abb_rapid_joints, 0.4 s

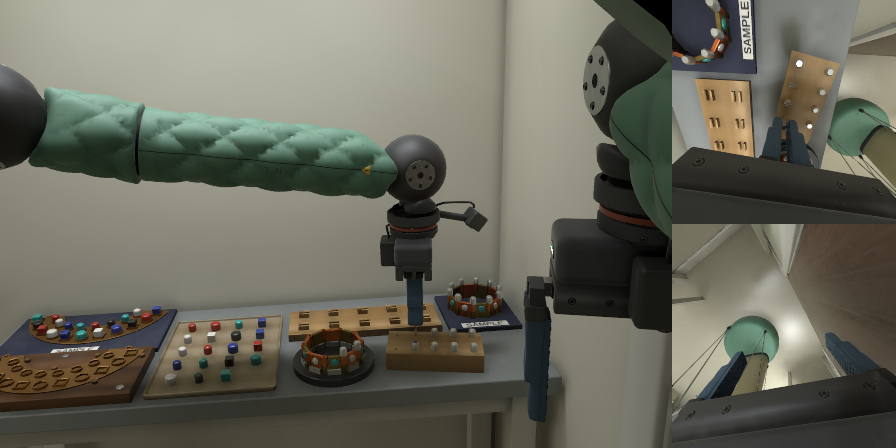R joints -26 26 15 141 33 -115 12, 354 -413 1018, 0 0 -100, 0 -100 0, 110. L joints 57 3 -86 69 -122 80 -15, 747 -215 881, 0 0 -100, -99 -12 0, 8. Torso joints 943. Base. Camera -13 -324 1256, 92 26 -30, 26 -96 -6
T_ROB_R: MoveAbsJ [-26.4,26.1,15.2,141.3,33.2,-114.9,12.4], vmax, fine, tool0;
T_ROB_R: g_MoveTo 110.0;
T_ROB_L: MoveAbsJ [56.7,2.6,-85.9,68.6,-122.5,79.8,-15.5], vmax, fine, tool0;
T_ROB_L: g_MoveTo 8.5;
Set_torso [943.2];
Set_base [0.0,0.0,0.0];

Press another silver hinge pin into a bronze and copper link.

T_ROB_L: MoveAbsJ [55.1,7.8,-82.3,78.4,-124.8,84.9,9.3], vmax, fine, tool0;
T_ROB_L: g_MoveTo 0.5;
Set_base [0.1,0.0,0.0];
